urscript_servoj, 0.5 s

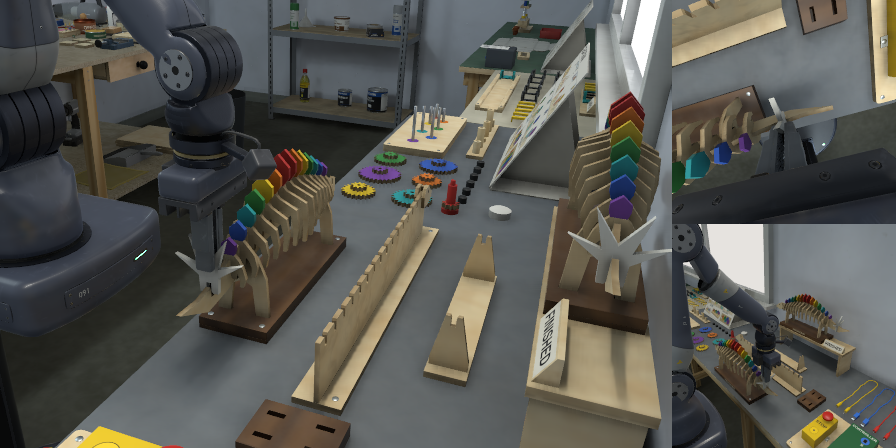R joints 5 18 116 0 47 -6, 363 -27 140, -1 1 -100, 0 -100 -1, 5. Torso joints 505. Base. Camera 721 -600 491, -30 86 -42, 94 35 4
servoj([0.0949, 0.3105, 2.0207, 0.0074, 0.8176, -0.1032])
rq_move(243)
set_torso([0.505])
set_base([0.000, 0.000, 0.0000])

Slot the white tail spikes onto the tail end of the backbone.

servoj([0.0942, 0.3590, 2.0389, 0.0078, 0.7498, -0.1031])
rq_move(255)
set_base([0.000, 0.000, -0.0001])
